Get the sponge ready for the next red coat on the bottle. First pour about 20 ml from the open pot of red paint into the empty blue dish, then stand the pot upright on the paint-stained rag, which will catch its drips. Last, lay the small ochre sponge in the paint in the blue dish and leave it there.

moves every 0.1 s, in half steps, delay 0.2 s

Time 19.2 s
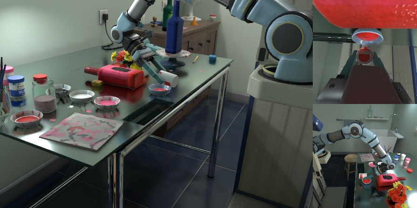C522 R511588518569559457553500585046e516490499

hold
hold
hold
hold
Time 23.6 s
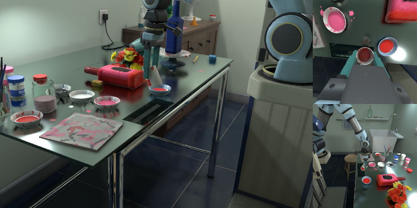C522 R494579499492600498544505590046e545443472

R449496440514486532500
R449494437516484530500
R447494436514484529500
R444496430511482524500
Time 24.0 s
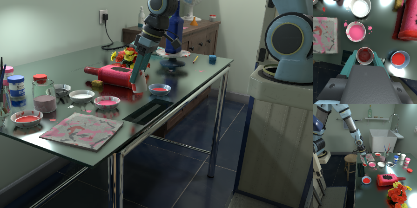C522 R483579485468595507533504594046e547440466

R444498422509480517500
R441496414506480508500
R439498409501478501500
R438500408499478501500
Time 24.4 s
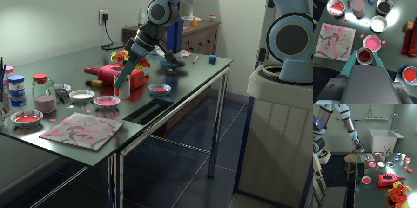C522 R473578472452587510522501598046e541441459

R439504409499480501500
R444520416500486500500
R450538427500492500500
R466546448
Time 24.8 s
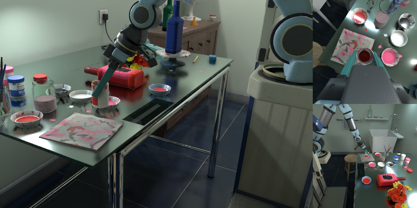C522 R458578449449586502504500600046e532443450

R482546473
R492538488
R498526496
R501512499
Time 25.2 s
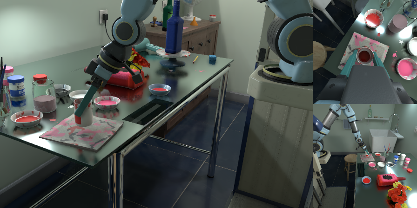C522 R450588438449586500501500600046e520451442

R500502500500500500522
hold
hold
hold
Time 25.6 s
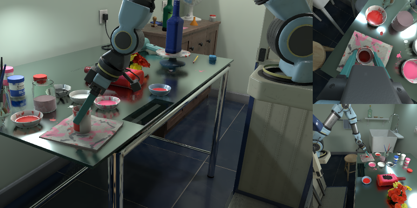C522 R450592437449586500501500600051e517454442

hold
hold
hold
R510482501
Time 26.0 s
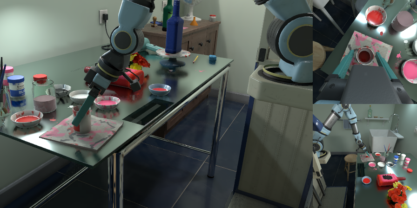C522 R450592437449586500501500600068e517454442

R520462502
R530440503
R533428511501498499500
R526436534505490494500
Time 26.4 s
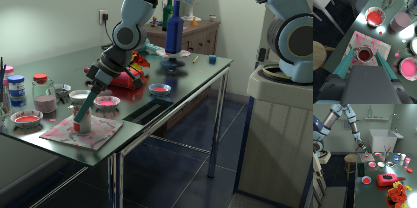C522 R452588437449586500501500600068e521450442

R514456559511480488500
R503478571513474485500
R493494573515472484500
R491502573516472482500
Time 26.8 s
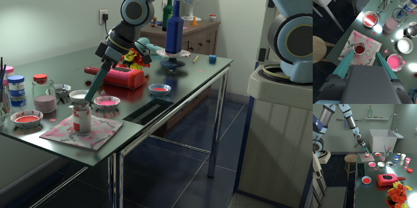C522 R457575444453588500493496600068e534442445

R491502573515472484497
R489500574515472484497
R491500573515472484500
R490500570515472484500
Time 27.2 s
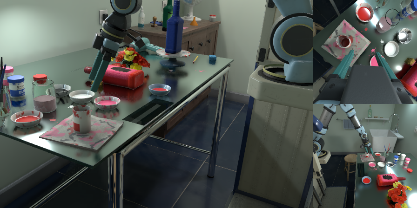C522 R455574460464593502470487595065e533444453

R491500573515472484500
R489500574515472484500
R491500573516474485497
R492500574516474485497
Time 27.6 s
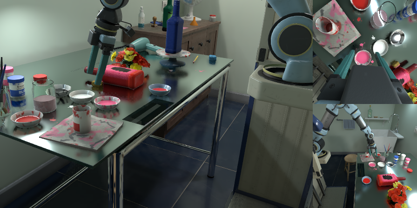C522 R453575476475597505449482584065e530448461

R491498573515472484500
R489498574516472482500
R489498574518472484500
R491498573516472485500
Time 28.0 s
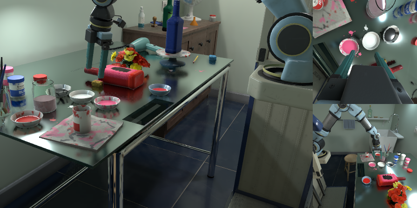C522 R450575492485598512430481569062e526453467

R489498574515472484497
R489500574515472484497
R489500574516474485500
R491504573515476487500
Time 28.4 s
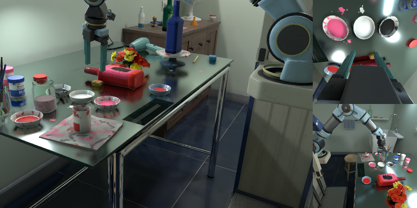C522 R448575508494597522415483550059e521459472

R490508567512478487500
R493514553507486493500
R496518534504494498500
R498512517
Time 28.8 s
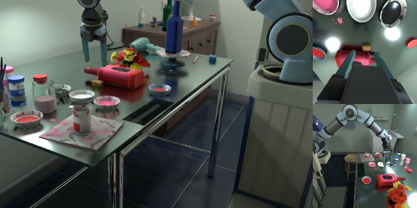C522 R445576524499595531406489532059e516466476

hold
hold
hold
hold
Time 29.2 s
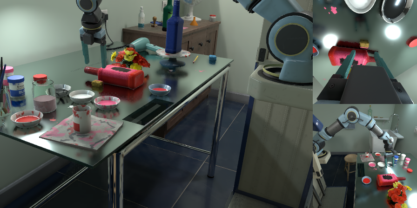C522 R444579529499595532405490529059e514470479

R502512504500502500500
R502530510500504500500
R502548515500508500500
R502558518500508500500
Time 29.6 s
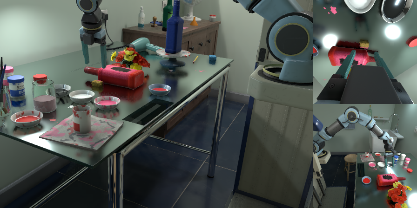C522 R444580529500595533405489529059e514470479

R501560520500506500500
R501554517
R501540514
R502528510
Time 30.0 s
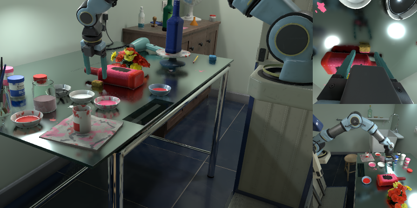C522 R444592533502595532407490534059e510479482

R503514506
hold
hold
R500496500500500500497
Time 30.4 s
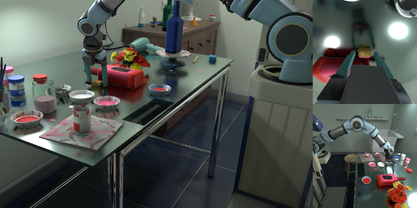C522 R444599535502595532407490535059e508483483

hold
R500498500500500500497
hold
R501498499500500500497
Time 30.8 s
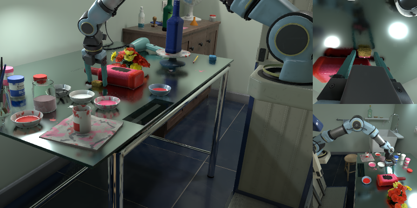C522 R444599535502595532407490535056e508483484

hold
R500498500500500500497
hold
R500498500500500500497
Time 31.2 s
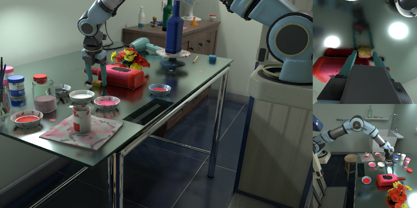C522 R444599535502595532407490535051e508483483

hold
R501498499500500500497
hold
R503498500500500500497
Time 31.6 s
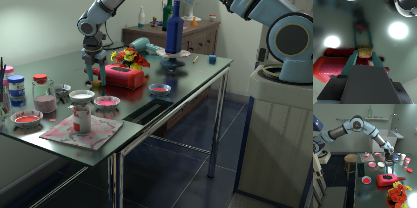C522 R444599535502595532407490535045e508484484

hold
R500498500499500501497
hold
R501498501501500501497
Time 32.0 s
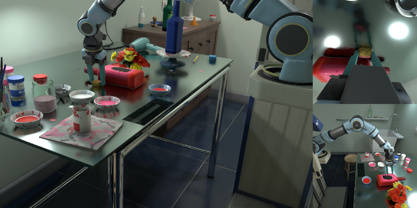C522 R444599535502595532407490535039e508483484

hold
R501498499500500500497
hold
R500500500500500500497
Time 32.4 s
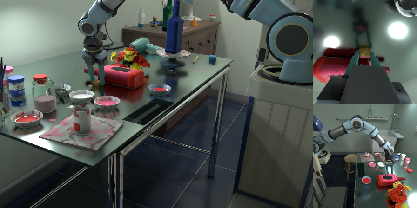C522 R444599535501595533407489535033e508483483

hold
hold
hold
R501480493
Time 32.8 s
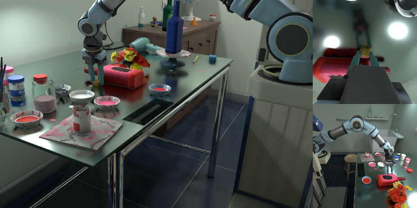C522 R444599535501595532407489535028e508483484

R502460486
R506436478500498500500
R516426474500494500500
R531436474500482497500
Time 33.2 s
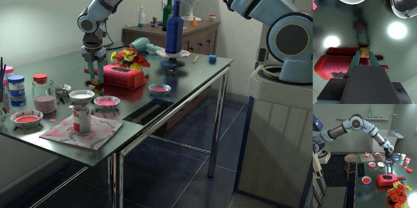C522 R444596534501595533407489534028e509480482

R547456481501470496500
R559474486501466496500
R563488487500464497500
R566496493498464496500
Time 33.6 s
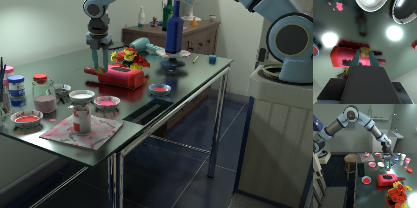C522 R451582529498594533403490522028e517467479

R566498493500466494500
R566498490501466496500
R566498490500466497500
R569498493500464497500
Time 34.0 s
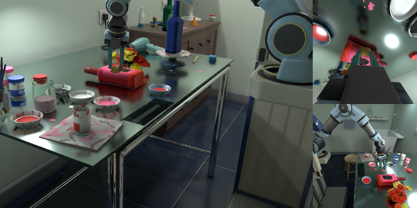C522 R465581527492594532400493495028e528457479

R566500493501464496500
R568500491500466494500
R566500490498466496500
R566502493500466497500
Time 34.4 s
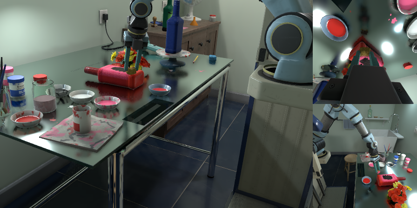C522 R479581526486594530405496469028e538450479

R565506491500466497500e534484501
R563512490500468497500e523488499
R556520489500472497500e514494502
R545522492500482497500
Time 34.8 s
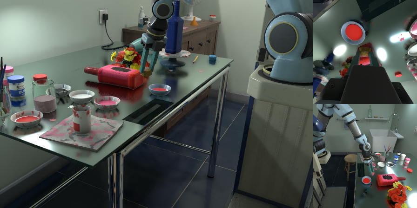C522 R494581524481595526416498445028e548446480

R532520494500492497500
R517512496500496500500
hold
hold
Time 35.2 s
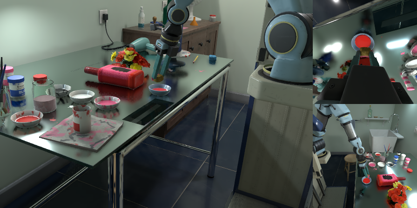C522 R504586522480595523425500434028e549445481

hold
R502514504
R502528507
R502536507
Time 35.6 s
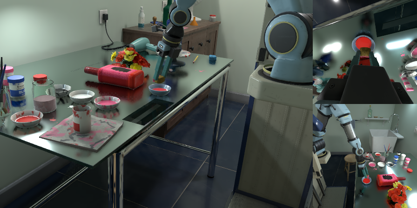C522 R504587522479595523426500433028e548446481

R502536507
R502532504
R501522501
R501510499
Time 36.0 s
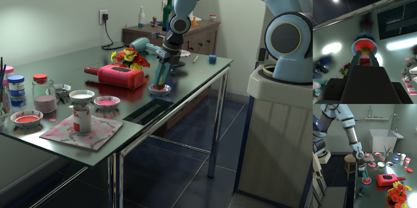C522 R505594524479595523426500433028e540450482

R501504499
hold
hold
R500498500
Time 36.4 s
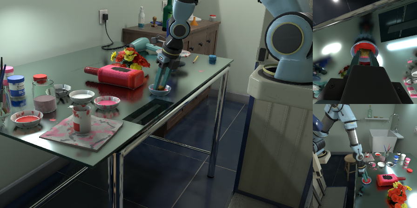C522 R505597524479595523426500433028e536453482

R500498500500500500514
hold
hold
hold
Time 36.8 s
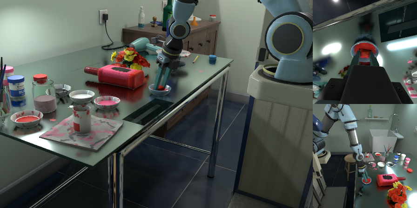C522 R505597524479595523426500433030e536453482

R500496500
R500480500
R501458501500500500511
R503434500
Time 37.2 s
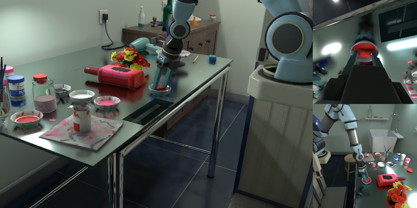C522 R505597524479595523426500433042e536453482

R503418497500500500532e597454494
R504410498e587454476
R504416496500500500520e560460458
R504434496e535470456
